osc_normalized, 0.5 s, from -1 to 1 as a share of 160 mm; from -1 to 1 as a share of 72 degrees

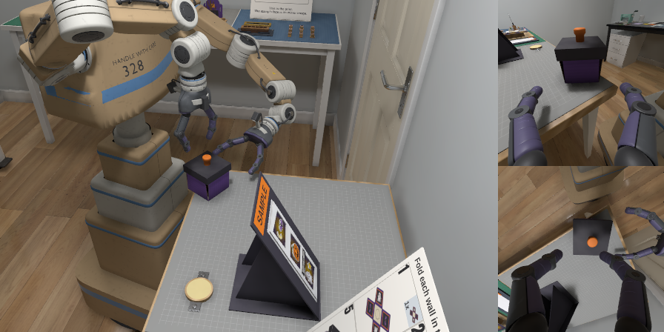R 373 -190 170, 0 1 -100, 31 95 1, 58, tips 0 -37 146, 0 37 147. L 414 -65 37, -30 -92 -26, -95 31 0, 124, tips 0 71 146, 0 -70 146. Base. Camera 818 -936 727, -30 74 -59, 92 39 1

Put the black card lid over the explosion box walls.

[-0.017, -0.060, 0.020, 0.000, 0.000, 0.000, 0.07, 0.000, 0.000, 0.000, 0.000, 0.000, 0.000, 0.024, 0.071, 0.045, 0.000, 0.000, 0.000, -0.97, 0.000, 0.000, 0.000, 0.000, 0.000, 0.000, 0.000, 0.000, 0.000]
